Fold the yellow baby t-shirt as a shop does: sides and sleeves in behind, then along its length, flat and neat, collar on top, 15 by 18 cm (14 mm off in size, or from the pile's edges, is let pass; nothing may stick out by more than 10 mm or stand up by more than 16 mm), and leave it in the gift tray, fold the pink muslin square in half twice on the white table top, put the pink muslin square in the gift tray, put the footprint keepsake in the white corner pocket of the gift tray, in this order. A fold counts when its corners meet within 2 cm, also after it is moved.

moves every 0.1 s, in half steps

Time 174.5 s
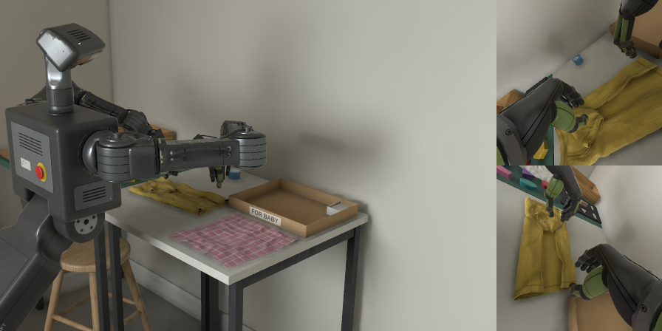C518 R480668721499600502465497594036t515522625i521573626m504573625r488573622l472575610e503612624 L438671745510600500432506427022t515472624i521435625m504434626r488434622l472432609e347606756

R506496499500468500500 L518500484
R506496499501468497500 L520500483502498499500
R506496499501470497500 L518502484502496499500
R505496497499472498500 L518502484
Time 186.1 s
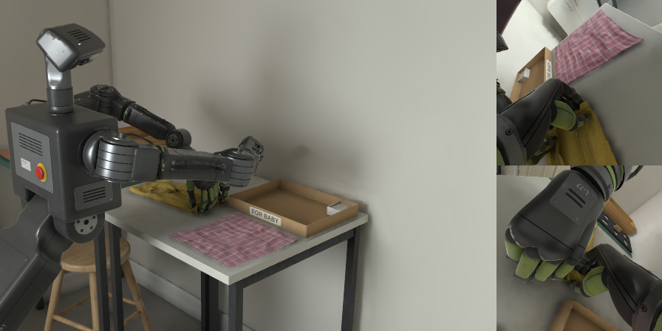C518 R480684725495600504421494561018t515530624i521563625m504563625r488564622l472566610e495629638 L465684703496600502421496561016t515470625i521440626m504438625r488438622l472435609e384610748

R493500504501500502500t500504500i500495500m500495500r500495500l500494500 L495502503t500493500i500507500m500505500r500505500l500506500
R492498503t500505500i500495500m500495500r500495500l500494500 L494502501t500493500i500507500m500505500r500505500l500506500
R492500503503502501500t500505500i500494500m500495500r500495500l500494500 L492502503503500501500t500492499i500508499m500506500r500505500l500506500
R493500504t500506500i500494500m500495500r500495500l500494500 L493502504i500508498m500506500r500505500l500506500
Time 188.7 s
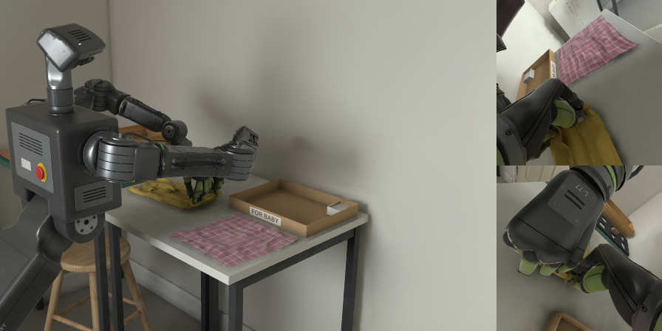C518 R476677727498600502421497562001t515535625i524549625m504552626r488547622l472549609e494625639 L461677706497600502421497562001t515465625i521449626m505448626r487452622l473451610e379606750

R491474505495500496500 L490474504497500495500
R491472505495500496500 L490474506495500496500
R489474505496500493500 L488474507495500496500
R487476506496500493500 L488476507497500495500
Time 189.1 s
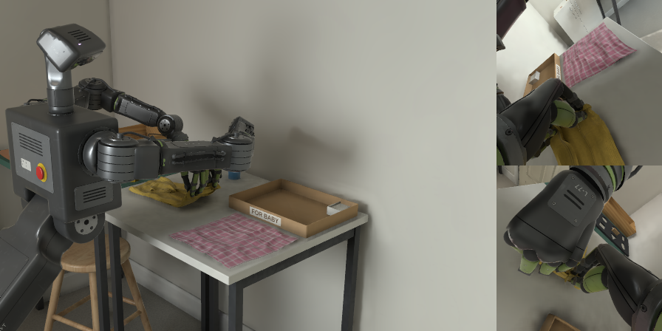C518 R475672729501600499421501562001t515535625i524549625m504552626r488547622l472549609e493620642 L460673707500600499421501562001t515465625i521449626m505448626r487452622l473451610e374605752

R486478508497498495500 L488478507498500497500
R488482507497500495500 L488480507498500497500
R487484506497500495500 L490484506498500497500
R489484505 L490486504498500497500
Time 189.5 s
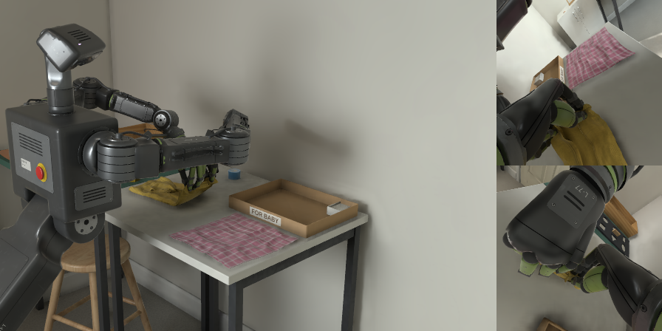C518 R472669730505600497421506562001t515535625i524549625m504552626r488547622l472549609e492616645 L458669709503600498421504561001t515465625i521449626m505448626r487452622l473451610e370605753

R492490503499500498500 L492490503
hold
R499498498 L499498498
hold
hold
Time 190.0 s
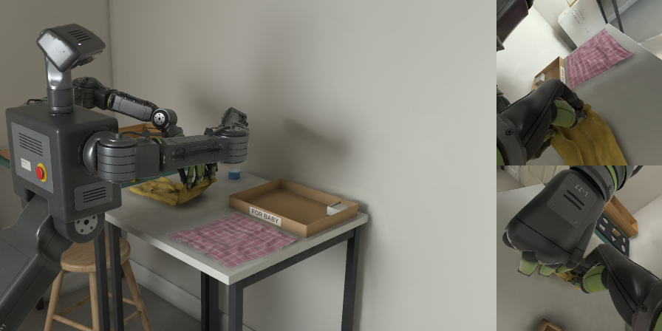C518 R472668731506600496422507562001t515535625i524549625m504552626r488547622l472549609e491616646 L457668710504600497421505562001t515465625i521449626m505448626r487452622l473451610e368605753

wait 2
R502498496 L501498497 B500500501
R505498492 L503498493500502500500 B500500503
R508498490500502500500 L506498491 B500500505
R509498488500504500500 L507498489500502500500 B500500507
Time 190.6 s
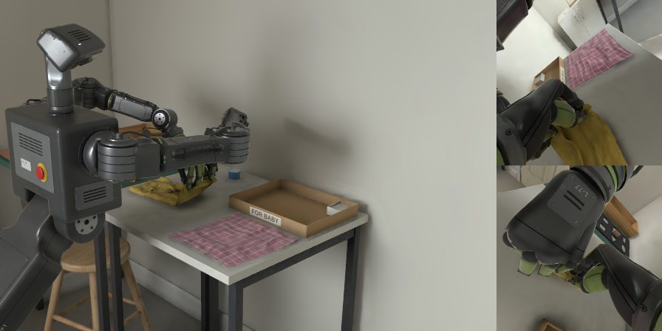C518 R472668731506600496421507561001t515535625i524549625m504552626r488547622l472549609e492616646 L457668710504600497421505562001t515465625i521449626m505448626r487452622l473451610e368605753

R512496485500504500500 L509498488500504500500e514496496 B501501510
R516496483500504500500 L511498484500506500500 B501501512
R519498481500506500500 L514498484500506500500 B501500513
R521498477500506500500 L514498482500506500500 B500500514
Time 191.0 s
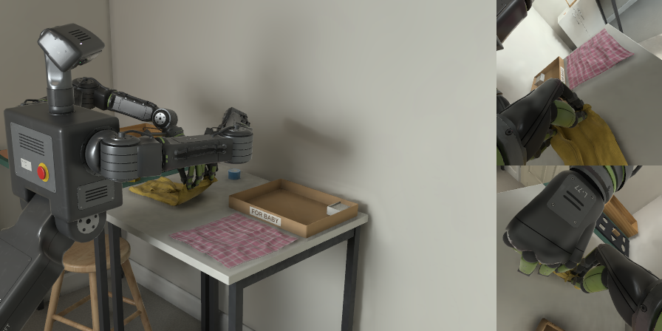C518 R472668731506600496422507562001t515535625i524549625m504552626r488547622l472549609e494616646 L457668710504600497422505562001t515465625i521449626m505448626r487452622l473451610e368605752

R521498473500506500500 L519498477500506500500 B500501516
R523498472500508500500e517494475 L517498475500506500500 B501501518
R525498473500508500500 L517498475500508500500 B501501520
R527496471500508500500 L520498476500508500500 B501501521
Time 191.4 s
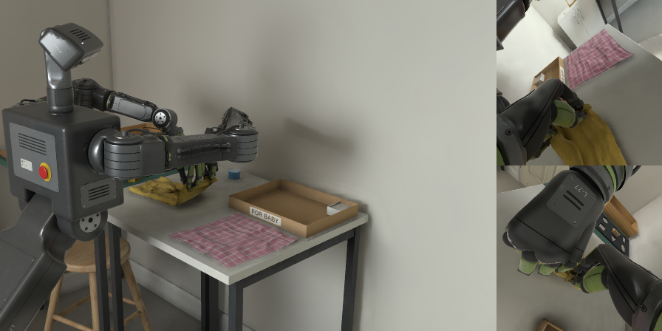C518 R472668731505600496422507562001t515535625i524549625m504552626r488547622l472549609e497615646 L457668710504600497422505562001t515465625i521449626m505448626r487452622l473451610e367606750

R528498469500508500500 L524498474499508498500 B501501521
R529496468500508500500 L523498472499508498500 B501501522
R531498467499510498500 L523498472502508499500 B501501523
R530498465499510498500 L523498469502510499500 B501501524
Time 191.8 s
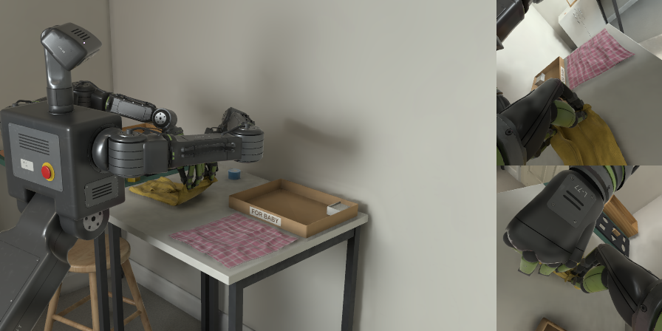C518 R472668731506600496422507562001t515535625i524549625m504552626r488547622l472549609e501615647 L457668710504600497421505561001t515465625i521449626m505448626r487452622l473451610e366608748

R531498467500510500500e519494462 L524498471500510500500e537500487 B501501524
R531498467500508500500 L524498471500510500500 B500501524
R531496467500508500500 L523496472500510500500 B500501523
R530496465500510500500 L522498470500508500500 B501501523
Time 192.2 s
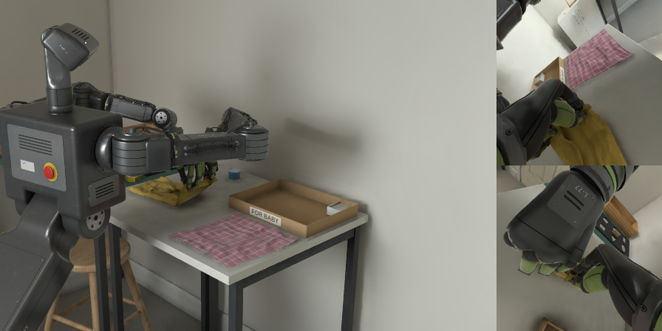C518 R472667731505600496421507561001t515535625i524549625m504552626r488547622l472549609e504614647 L457668709504600497422505562001t515465625i521449626m505448626r487452622l473451610e365608744

R528498466500510500500 L523498472500508500500 B501501523
R528500469500508500500 L522498475500508500500 B501501522
R527498471497508499500 L519498474499508498500 B501500521
R525496473499508498500 L517498475499508498500 B501500520
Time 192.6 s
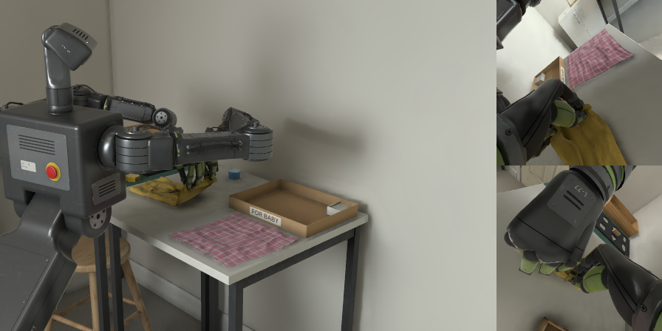C518 R472668731505600496422507562001t515535625i524549625m504552626r488547622l472549609e507614648 L457668709504600497421505561001t515465625i521449626m505448626r487452622l473451610e364610742

R524498474500508500500e513492471 L519498477500508500500 B501501519
R522498475500506500500 L517498478502508499500e530500488 B501501518
R519496477500506500500 L513498480502506499500 B500501517
R518496480500506500500 L513496483500504500500 B500501515
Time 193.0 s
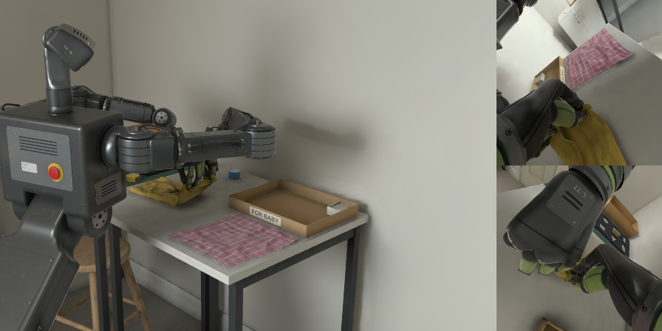C518 R472667731505600496421507561001t515535625i524549625m504552626r488547622l472549609e509613649 L457668710504600497421505561001t515465625i521449626m505448626r487452622l473451610e364610739

R514498482500504500500 L509498485500504500500 B501500512
R512498485499504498500 L509498488500506500500 B501500510
R511498488499504498500 L508498490 B500500509
R508498490 L504498491500502500500 B500501507
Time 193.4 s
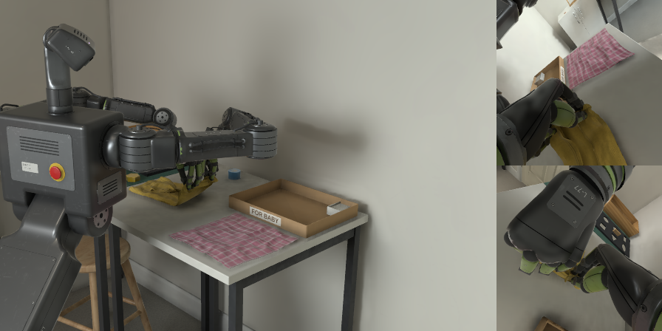C518 R472668731506600495421507561001t515535625i524549625m504552626r488547622l472549609e510613649 L457668710504600497421505561001t515465625i521449626m505448626r487452622l473451610e363611737

R502496492500502500500 L500496493 B500500505
R500498496 L500498496
hold
hold
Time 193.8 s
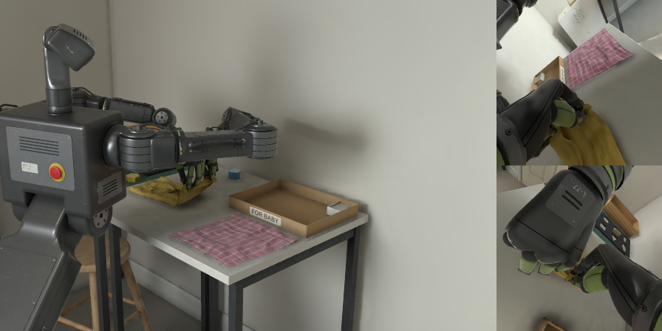C518 R472668731505600495421507561001t515535625i524549625m504552626r488547622l472549609e510613649 L457668709504600497421505561001t515465625i521449626m505448626r487452622l473451610e363611737

hold
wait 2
R494490501499500498500 L494492501
R489484505498500497500 L489484505499500498500
R486482508498500497500 L486480508498500497500
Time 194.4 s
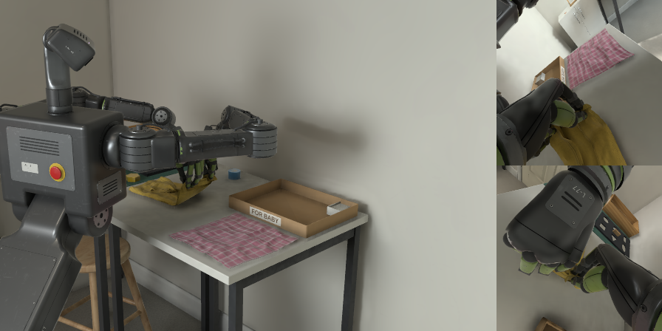C518 R471666731506600494422508561001t515535625i524549625m504552626r488547622l472549609e510612650 L456667710504600497421505561001t515465625i521449626m505448626r487452622l473451610e362610737

R485482509498500497500 L486482508498500497500
R485478509498500497500 L485480509498500497500
R485478509497500495500 L483480511498502497500
R481480512497500495500 L481480512498502497500
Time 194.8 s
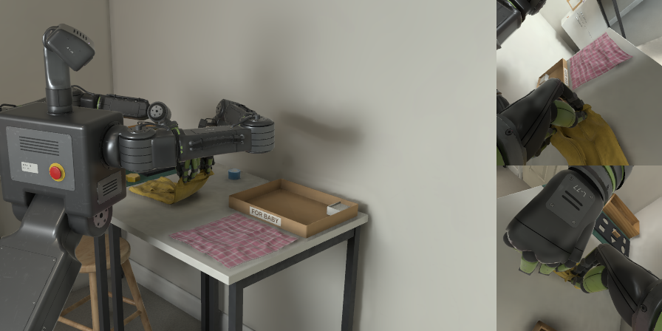C518 R468662734509599492422512561001t515535625i524549625m504552626r488547622l472549609e508610654 L453663713507600495421508561001t515465625i521449626m505448626r487452622l473451610e358610739

R480480513497500495500 L480480513496500498500
R478482514497500495500 L478482514498500497500
R476484515497498495500 L476484515498500497500
R474486516494498494500 L476486515497500495500
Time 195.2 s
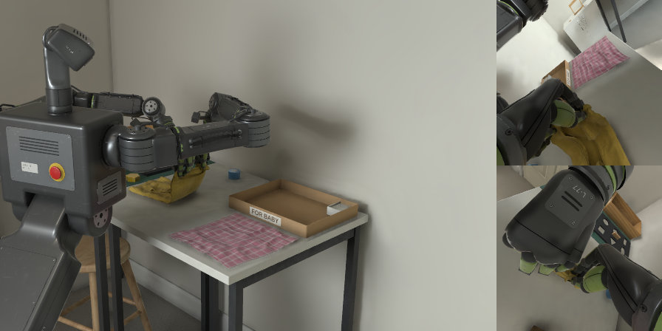C518 R464659737513599490422516561001t515535625i524549625m504552626r488547622l472549609e505608660 L449659716509599493422512561001t515464625i521449626m505448626r487452622l473451610e352611740

R473486517494500494500 L476486518495500496500
R472488520496500493500 L472488520496500498500e473500505
R471488518496500493500 L470488521498500497500e468500506
R469488519497500495500 L469488519497500495500e465504505
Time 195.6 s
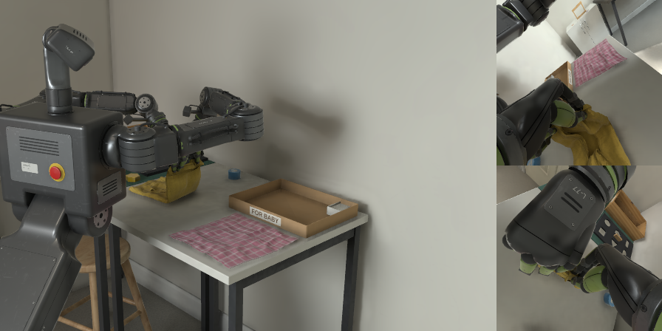C518 R459656741518597486423522560001t515535625i524549625m504552626r488547622l472549609e501605667 L444657720512599490422515561001t515464625i521449626m505448626r487452622l473451610e346611742

R467490523497500495500 L469490522497500495500
R467494523496500493500 L467492523497500495500
R467494523496500493500e467484537 L467492523495500496500
R466496521496500493500 L467496523496500498500
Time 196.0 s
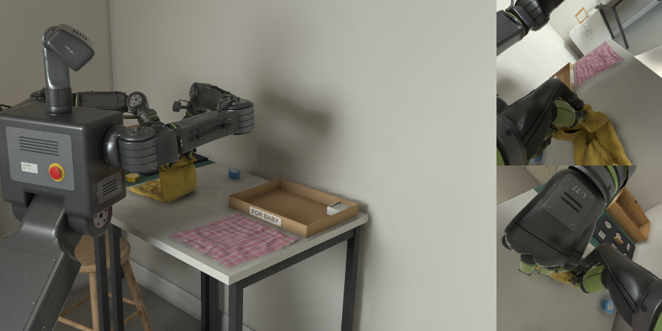C518 R453655746522596483424528559000t515535625i524549625m504552626r488547622l472549609e494602675 L437655725516598487423520560001t515464625i521449626m505448626r487452622l473451610e338613743

R466498521496500493500 L469500522498500497500
R469504522494500494500 L468504520497500495500
R469506522494500494500 L467504523497500495500
R469508522496500493500 L468506524497500495500
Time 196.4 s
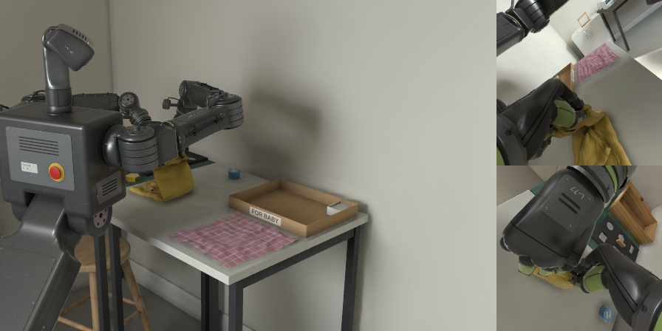C518 R446656751526594479426534558000t515535625i524549625m504552626r488547622l472549609e486601683 L431656730519597485424524560001t515464625i521449626m505448626r487452622l473451610e331617743

R468510520496500493500 L469510522495500496500
R469512519496500493500 L470510521e475512497
R471512518496500493500 L472512520498500497500e477508498
R474512519497500495500 L474512519497500495500
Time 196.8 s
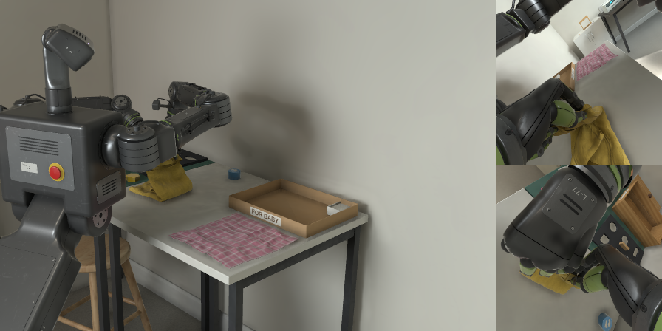C518 R440658756531592476428540557000t515535625i524549625m504552626r488547622l472549609e477602689 L424659735522596483424528559001t515464625i521449626m505448626r487452622l473451610e325620742

R476514518497498495500 L474514516
R476516515497498495500 L477516516498500497500
R478518514498500497500 L479520515498500497500
R481520514498500497500 L481520514498500497500
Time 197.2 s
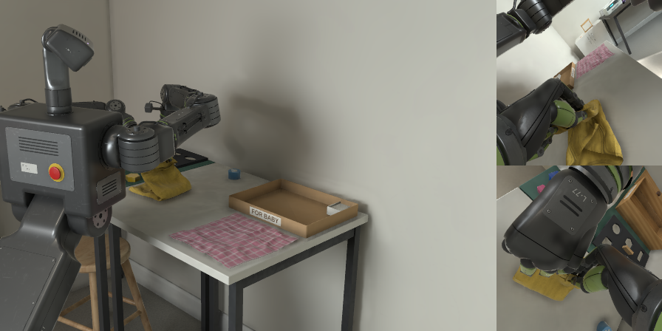C518 R434662760534590473429543555000t515535625i524549625m504552626r488547622l472549609e469605694 L419663739525595481425532558001t515464625i521449626m505448626r487452622l473451610e320624741

R481522512498500497500 L483520511
R484522508498500497500e467508516 L485522509497500499500
R486522508498500497500 L485522509496500498500
R488520507 L488520507499500498500
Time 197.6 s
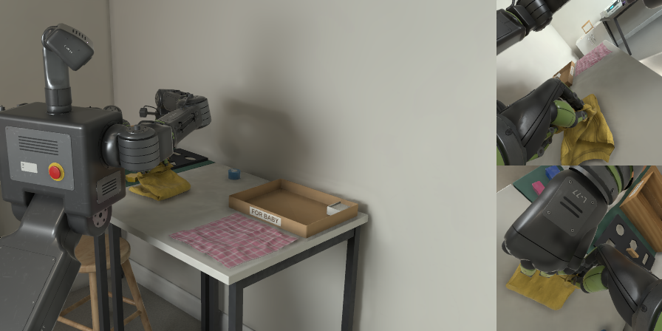C518 R431667763537589472430546554000t515535625i524549625m504552626r488547622l472549609e462607697 L416667742527594479426534558001t515464625i521449626m505448626r487452622l473451610e318627740

R490520504 L491520505
R495518503 L495518503
R495518503 L494518501
R494516501500500500500 L495516503
